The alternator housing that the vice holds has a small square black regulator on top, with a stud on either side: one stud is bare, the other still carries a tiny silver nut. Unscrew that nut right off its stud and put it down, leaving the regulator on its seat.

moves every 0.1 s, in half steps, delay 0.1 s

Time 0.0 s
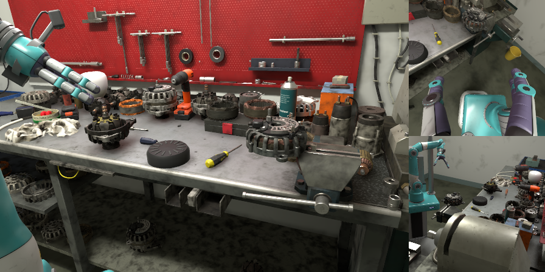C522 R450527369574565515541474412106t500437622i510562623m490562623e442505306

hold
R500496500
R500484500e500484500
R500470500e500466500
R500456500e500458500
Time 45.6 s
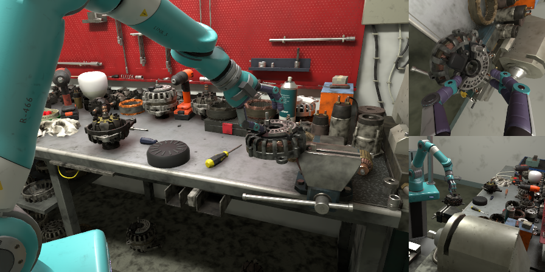C522 R534550398568570520565429528047t500467622i510528623m490528623e460487339

R534506512507538488500
R534508512509538488500
R534508512508534490500t500529494
hold
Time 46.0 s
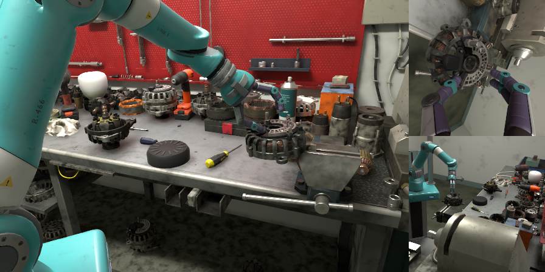C522 R534549397572569500569428507048t500466622i510528623m490528623e461490345

hold
hold
R537512516
R539514516
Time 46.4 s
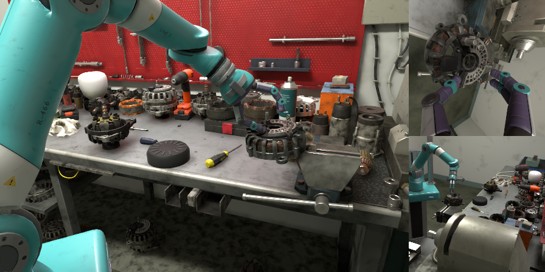C522 R534549397572569499569428506048t500466622i510528623m490528623e461491345

R541514517504504489500
Rt500530493
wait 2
R543516516
R546516515
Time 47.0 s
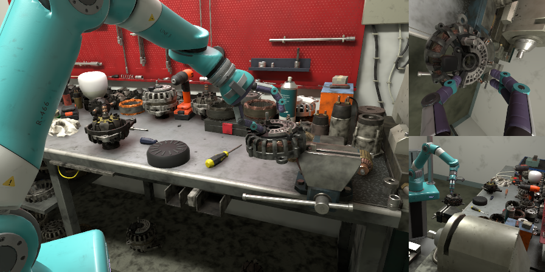C522 R534549397572569498569428506048t500466622i510528623m490528623e462491345

hold
R545516517504502489500
hold
hold
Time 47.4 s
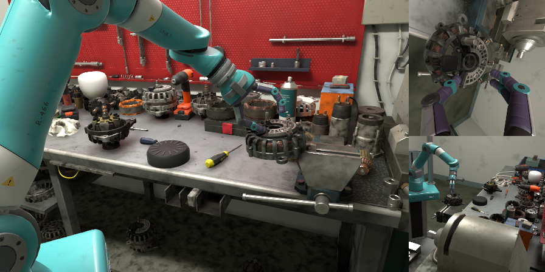C522 R534550397572569499569428506048t500466622i510528623m490528623e462491345

Rt500511500
Rt500512500
hold
hold
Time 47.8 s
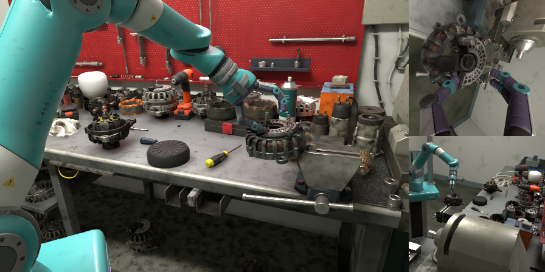C522 R535549397572569499569428506052t500462622i510528623m490528623e462491345

R539520516
hold
hold
hold
hold
Rt500520500
Rt500522500
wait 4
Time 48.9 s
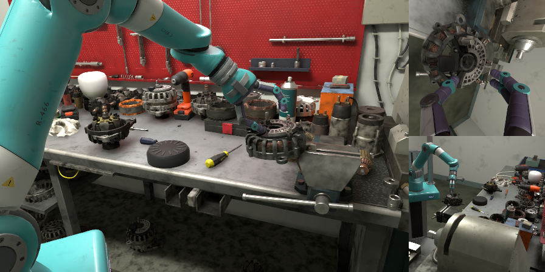C522 R535549397572569499569428506051t500463622i510528623m490528623e462491345

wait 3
R539520515t500500499i500492500m500492500
R540522513t500505500i500497500m500497500
R540522513t500521497i500486497m500486497
Rt500539490i500477492m500477492
Rt500550480i500470486m500470486
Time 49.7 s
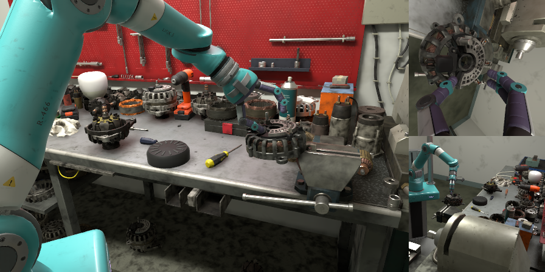C522 R535550397572569499569428506033t500464620i510511619m490511619e462491345

Ri500478489m500478489
Rt500544482i500489495m500489495
Ri500500502m500500502
Rt500539484i500503504m500503504
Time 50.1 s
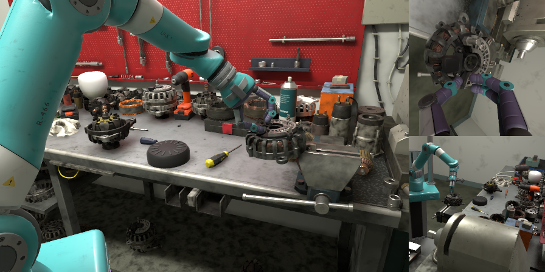C522 R534551396572569499569428506013t500469619i510497613m490497613e462491345

R515508506499500502500t500537487i500505504m500505504
Rt500527495i500512506m500512506
Rt500507502i500521508m500521508
Rt500500503i500522507m500522507
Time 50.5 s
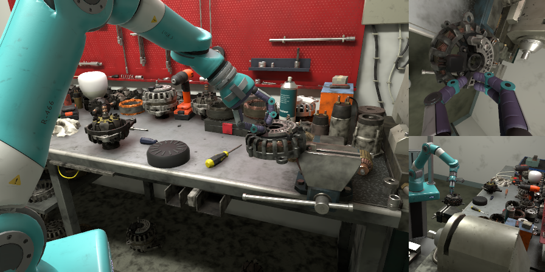C522 R533551396570572498571430507017t500475620i510507619m490507619e462491345

hold
hold
Rt500505501
Rt500506501
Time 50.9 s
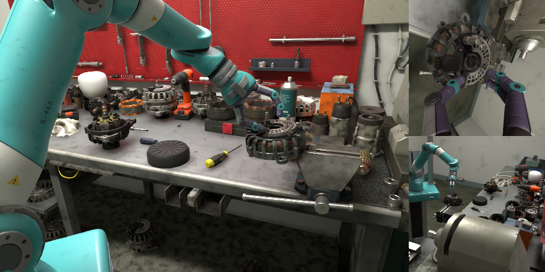C522 R534550396570571498571430506035t500472622i510522623m490522623e462491345

Rt500507501
Rt500508500
Rt500508500
Rt500509500
R509506505t500509500
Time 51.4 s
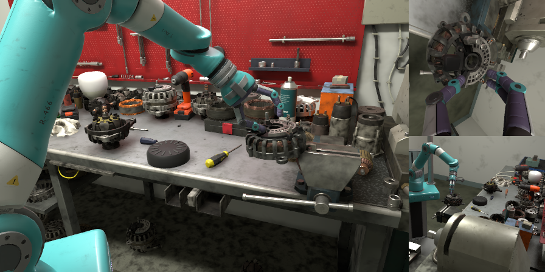C522 R534551396570571498571430506035t500473622i510522623m490522623e461491345

R499500504t500510500
R500494504500508504500
R502490505500516513500t500509498
R500488506498518516500t500510498
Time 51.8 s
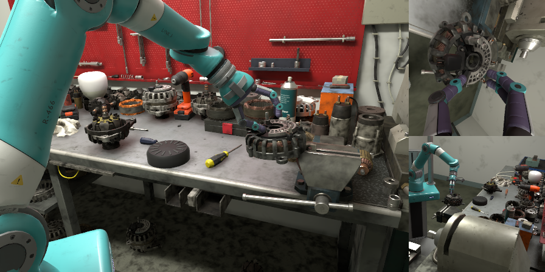C522 R533550396568573495574432504034t500474624i510522623m490522623e462492346

R495490509498518518500t500510497
R493498506497518520500t500499499
R493502502499518521500t500494500
R493504502499518521500
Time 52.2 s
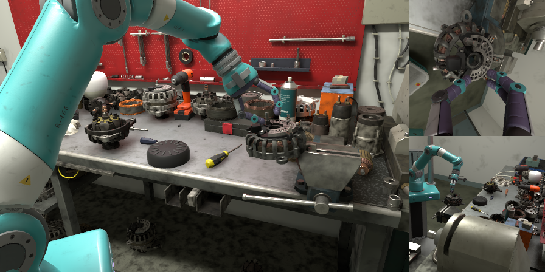C522 R532549398555582485582443495026t500482622i510522623m490522623e466497351

R496508500497518520500
R497516501497518520500t500498500
R496520500497516520500
R497514501498510512500
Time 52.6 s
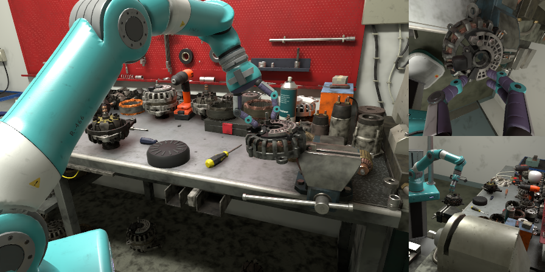C522 R530552398537590476589458483031t500477622i510522623m490522623e472505357

R500504500
hold
hold
hold
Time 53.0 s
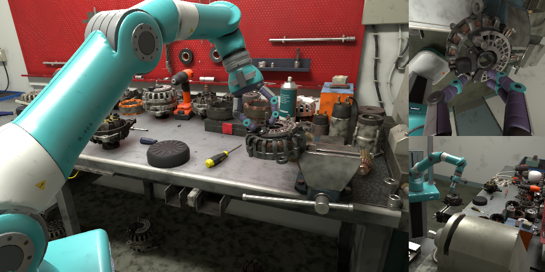C522 R530553398536590475590460482031t500477622i510522623m490522623e473506358

Rt500495502i500505502m500505502
Rt500482505i500517504m500517504
Rt500472503i500531502m500531502
Rt500469500i500533499m500533499
Rt500474496i500526496m500526496
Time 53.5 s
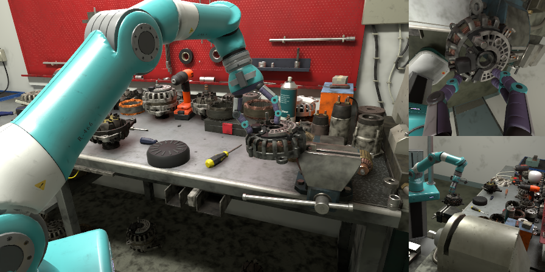C522 R530553398536590475590460482081t500453626i510548627m490548627e473506358

hold
hold
hold
Rt500502500i500497500m500497500
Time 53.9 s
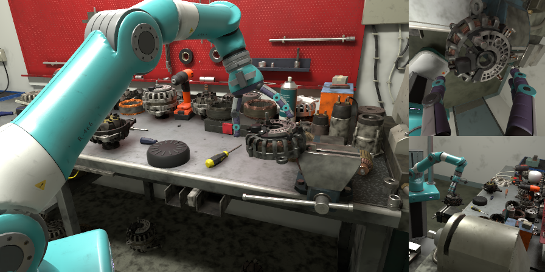C522 R530553398536590475590460482106t500437623i510562623m490562623e473506358

Rt500511500i500488500m500488500
Rt500511500i500488500m500488500
Rt500510500i500489500m500489500
Rt500508499i500489498m500489498
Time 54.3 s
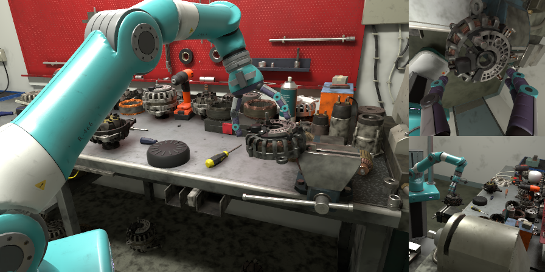C522 R530553398536590475590460482090t500447623i510551623m490551623e473506358

Rt500506499i500488495m500489495
Rt500506499i500488491m500488491
Rt500506497i500487487m500487487
Rt500507495i500489490m500489490
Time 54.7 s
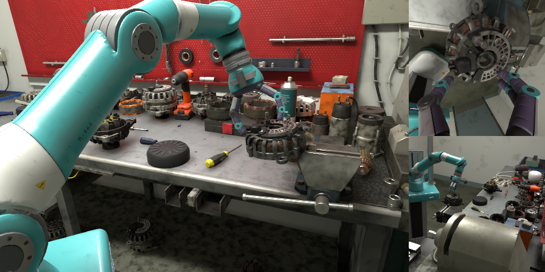C522 R530553398536590475590460482067t500455622i510536617m490537617e473506358

Rt500508492i500490494m500489494
Rt500510489i500490498m500490498
Rt500511490i500487499m500488499
Rt500509494i500488500m500488500
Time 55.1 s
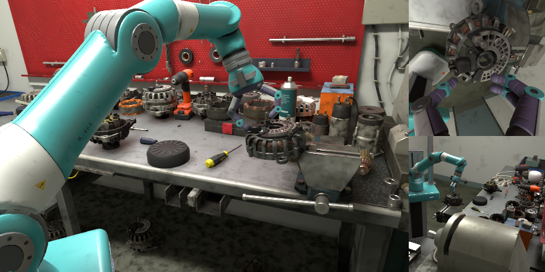C522 R530553398536590475590460482044t500466613i510524609m490524610e473506358

Rt500507497i500488500m500488500
Rt500506499i500495500m500495500
Rt500508500i500495500m500495500
Rt500514500
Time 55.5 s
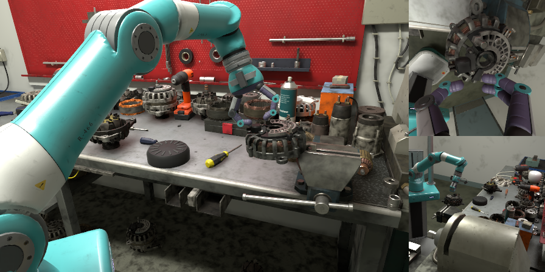C522 R530553398536590475590460482024t500475608i510513609m490513609e473506358

Rt500513500
Rt500505497i500494497m500494497
Rt500500499i500500499m500499500
Rt500501499i500498499m500497499
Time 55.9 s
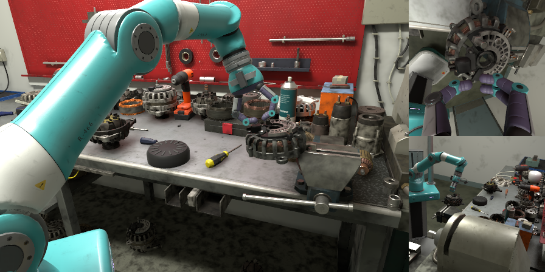C522 R530553398536590475590460482008t500486607i510508608m490508608e473506358

Rt500510495i500494496m500493496
Rt500501500i500500501m500501500
Rt500501501i500503501m500503501
Rt500498504i500505503
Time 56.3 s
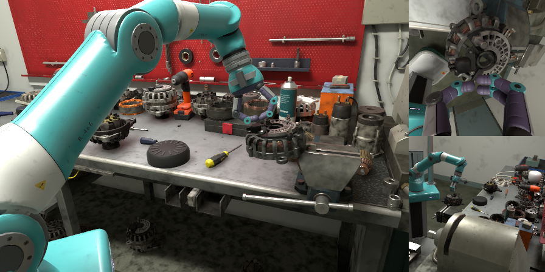C522 R530553398536590475590460482001t500490605i510506607m490506607e473506358

hold
Rt500500501
R500500500499502502500
R499506497500506506500
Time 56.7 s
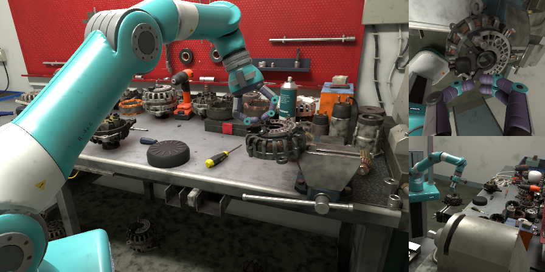C522 R530553398535590475590460481007t500489608i510510609m490510609e473507358

R500512496500510513500
R501514496500512517500
R501514498501512515500
R501514498500508511500
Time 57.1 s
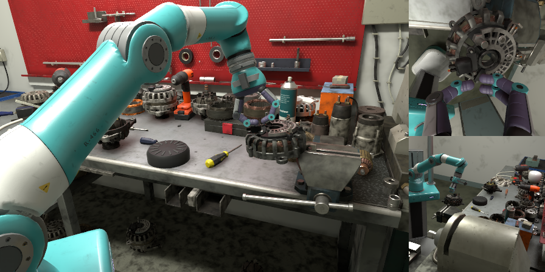C522 R530555397525593473591468475007t500489608i510510609m490510609e478513360

R501512498499504508500
R501508498
hold
hold
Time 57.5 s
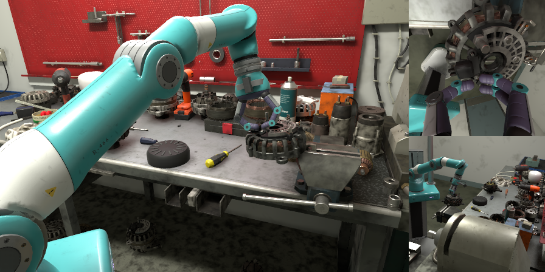C522 R530557397519594472592473472007t500489608i510510609m490510609e479516361

hold
R500502500
R500506500
hold
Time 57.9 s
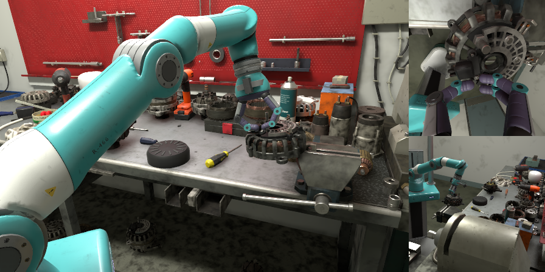C522 R530558397520594472592473472007t500489608i510510609m490510609e479516361

R500504500
hold
hold
Rt500504500i500496500m500496500
Rt500505500i500495500
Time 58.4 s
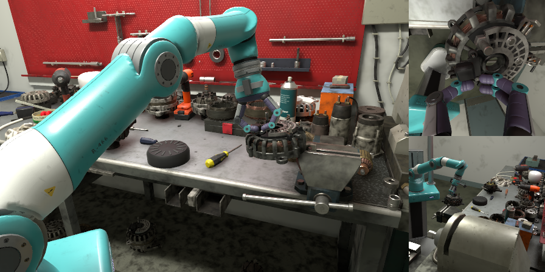C522 R530558397520594472592473472007t500489608i510510609m490510609e479516361

Rt500505500m500495500
Rt500502500i500501500m500495500
Rt500504496i500495497m500497498
Rt500513489i500487491m500491493
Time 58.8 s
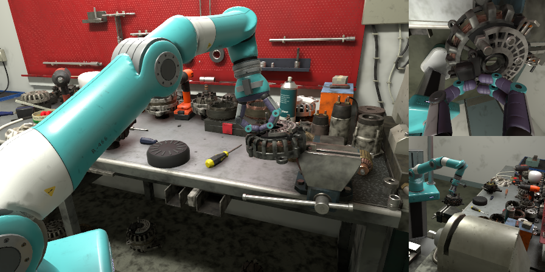C522 R530558397520594472592473472000t500492608i510510610m490504609e479516361

Rt500520481i500480486m500486488
Rt500521479i500479484m500486488
Rt500522478i500477483m500488491
Rt500522478i500476482m500491494
